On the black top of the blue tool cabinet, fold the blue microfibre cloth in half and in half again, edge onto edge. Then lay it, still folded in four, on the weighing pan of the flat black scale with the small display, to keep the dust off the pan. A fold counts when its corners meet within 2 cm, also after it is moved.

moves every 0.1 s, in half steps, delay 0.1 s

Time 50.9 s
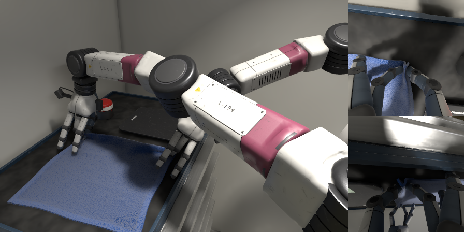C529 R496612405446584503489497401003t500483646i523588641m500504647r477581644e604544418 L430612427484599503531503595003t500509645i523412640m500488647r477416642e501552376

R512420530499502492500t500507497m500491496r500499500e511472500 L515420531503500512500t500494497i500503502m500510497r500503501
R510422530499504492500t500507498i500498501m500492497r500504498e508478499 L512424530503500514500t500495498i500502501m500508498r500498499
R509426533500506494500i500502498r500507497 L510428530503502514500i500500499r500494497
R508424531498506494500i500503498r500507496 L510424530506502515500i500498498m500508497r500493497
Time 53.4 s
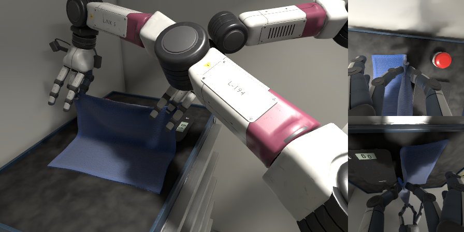C529 R497580407447584510473495404003t500483646i523587640m500505648r477588640e607527413 L430579429474596506531503595003t500510646i523412640m500488647r477412640e504537374

R492524501502494504500 L487522479500490496500
R485544500502486506500 L474544463499484492500
R478556500503482507500 L465558452499480492500
R478558500504482509500e493542516 L464558450497478493500
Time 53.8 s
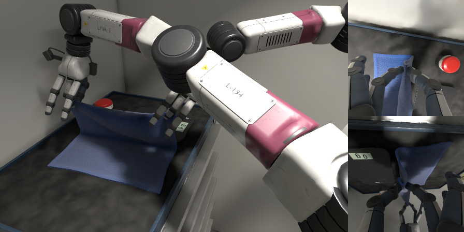C529 R495586407444582508479495402003t500484646i523587640m500505648r477588640e606530414 L427586423478597503524502597003t500510646i523412640m500488647r477412640e503538374

R482556499504484509500e495544515 L471554449497478493500
R483558496504484509500e494544513 L471556449499480492500
R485560491504488509500e494542511 L475560454500484489500
R488558486502492510500e496530506 L480558461499490487500
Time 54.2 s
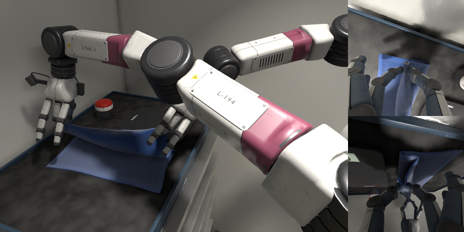C529 R491598407438578503491497400003t500484646i523587640m500505648r477588640e605539417 L420598413483599499509502600003t500510646i523412640m500488647r477412640e498543371

R494556479501496508500e494520500 L488554466500494485500
R499552477500498506500 L495550472504498483500
R500536485 L498534484
hold
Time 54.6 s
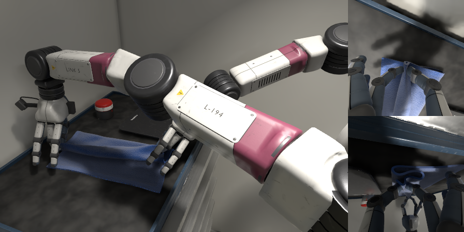C529 R489609403434575502494497400003t500484646i523587640m500505648r477588640e603544418 L418609406494600500506500600003t500510646i523412640m500488647r477412640e491549367

R501500497 L502498499500500500500
hold
hold
L498502501
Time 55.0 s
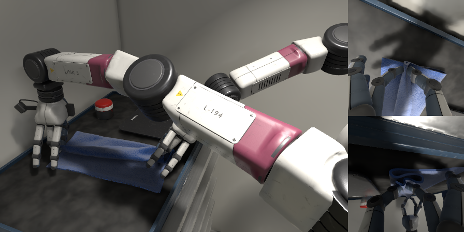C529 R489610402433575502494497400003t500484646i523587640m500505648r477588640e603545417 L418609406494600500506500600003t500510646i523412640m500488647r477412640e491549366

L500500500
R504478498501504502500 L505480507501504502500
R509446494501512502500 L515446520498512505500
R516424491500518500500e514438488 L523422530497518508500
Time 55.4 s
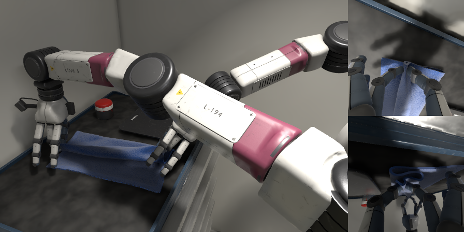C529 R490605402433574505490497400003t500484646i523587640m500505648r477588640e604540417 L419604408493600500509501600003t500510646i523412640m500488647r477412640e492547367

R518420491500520500500e512444487 L527418534499520507500
R516428491500522500500 L527428541501522508500
R516436491499524498500 L529438551504524509500
R514452488490518497500 L526454543504520505500
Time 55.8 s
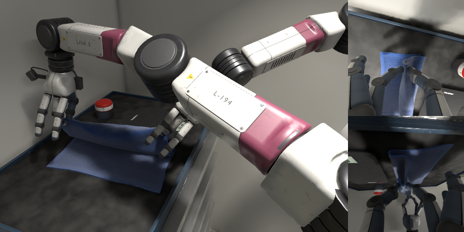C529 R493591400434574514477497403003t500484646i523587640m500505648r477588640e606531414 L424590415488599501523501597003t500510646i523412640m500488647r477412640e496541369

R506474487477512496500 L515474522503512501500
R497494488467504494500 L503496503500506500500t500493497m500509497
R494502491465500493500 L498504496499502498500t500494497m500508497
R496506491465498495500m500491496 L498506490497502497500
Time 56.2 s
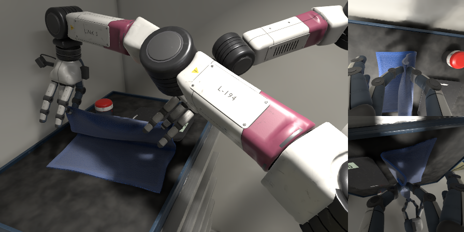C529 R494586397438579502470479407003t500484646i523587640m500505648r477588640e607531415 L427586419487599503531501595003t500509646i523412640m500488647r477412640e498538370

R495508489465496495500 L495508487
R495512487466494496500e496560523 L493512483497500497500
R495516487464494497500 L494516485
R492526480470496499500 L491530478498500494500
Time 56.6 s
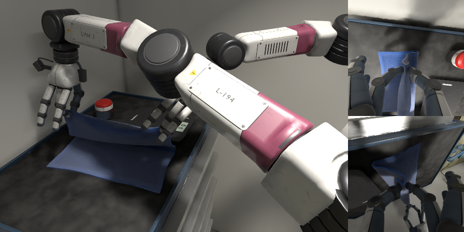C529 R493588395441579483471460413003t500484646i523587640m500505648r477588640e606539418 L426588416488599502531502595003t500510646i523412640m500488647r477412640e497539369

R490540470476498505500 L489546468497500493500e493518505
R488554460487502510500 L485562458496498491500
R489562461494504511500 L487566462495500489500
R489562463497504510500 L488564464495500489500
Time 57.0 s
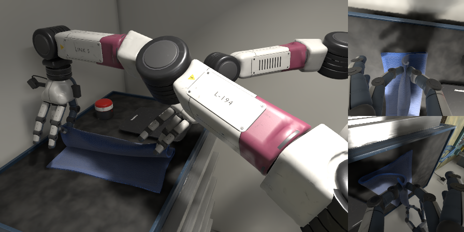C529 R491599387437573472474446420003t500484646i523587640m500505648r477588640e605550421 L424600408495600499531503595003t500510645i523412640m500488647r477412640e495544369

R489560468499504507500e489522494 L487562468497500493500
R494544479500504504500e491516495 L492544481498500496500
R499520492501502502500 L499520492
R502504499
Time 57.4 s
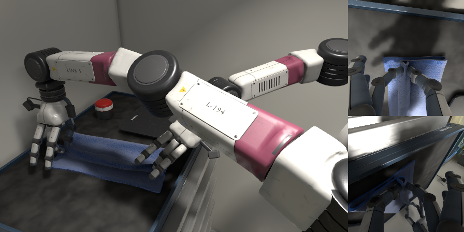C529 R489608382434570473474445421003t500484646i523587640m500505648r477588640e603553420 L422609404499600497531503595003t500510645i523412640m500488647r477412640e493548368

hold
hold
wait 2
L501502502
hold
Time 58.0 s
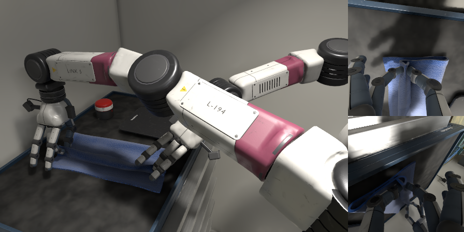C529 R489608382434570473474445420003t500484646i523587640m500505648r477588640e603553420 L422609404499600497531503595003t500510645i523412640m500488647r477412640e493548368

L499502503
hold
hold
hold
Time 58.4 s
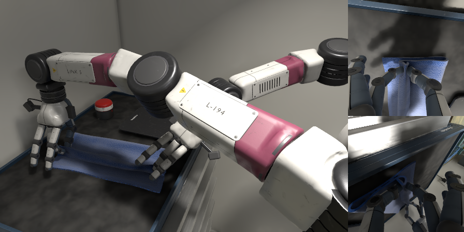C529 R489608382434570473474445420003t500484646i523587640m500505648r477588640e603553420 L422609404499600497531503595003t500510645i523412640m500488647r477412640e492548368

Ri500501499m500491496r500501500 Lt500494498r500499500
Rt500503498i500505497m500497497r500505497 Lt500499498i500496497m500503498r500495497
Rt500498499i500510493m500507498r500510494 Lt500506499i500490493m500497499r500490493
Rt500495499i500514490m500513498r500512491 Lt500510500i500488491m500493500r500487490
Rt500494500i500510492m500513499r500510492 Lt500511500m500492500
Ri500506495 Lt500508500i500493495
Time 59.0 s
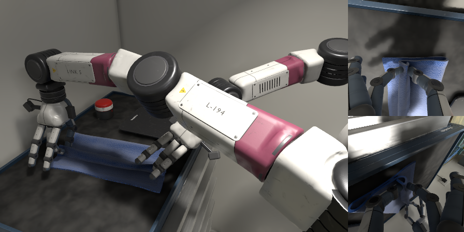C529 R489608382434570473474445420009t500483645i523596634m500510646r477596634e603553420 L422609404499600497531503595010t500514645i523404634m500486646r477404634e492548368

Rt500498500 Lt500504500m500498500
Rm500501501
R498500494499500503500t500496500m500504500 L498500494t500504500m500496500
R492496475489504511500 L491500473
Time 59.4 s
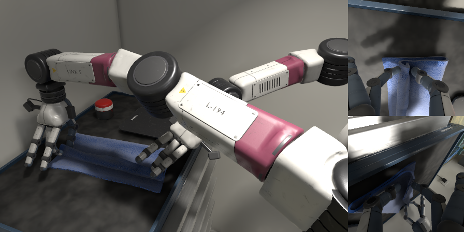C529 R489608382434570473474445420023t500479645i523602630m500519646r477602629e603553420 L422609404499600497531503595022t500521645i523397629m500481646r477398629e492548368

R486490454479508517500t500495500m500504500 L485498452t500505500m500495500
R483480448476512521500t500493500m500507500e496490495 L484484446t500507500m500493500
R491470456482510518500e498482496 L488468453
R508456477492506512500m500504500e513470506 L501454470500506500500m500496500
